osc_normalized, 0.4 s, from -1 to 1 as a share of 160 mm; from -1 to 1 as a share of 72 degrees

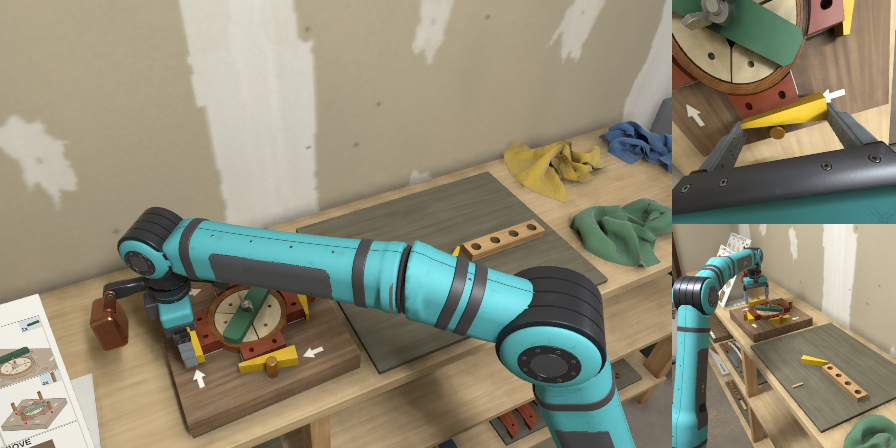R 385 738 944, 0 0 -100, -98 -22 0, 99. Camera -212 538 1710, 74 -8 -67, -11 -99 -1

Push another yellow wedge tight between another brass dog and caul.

[0.004, 0.001, -0.072, 0.000, 0.000, 0.000, -0.62]
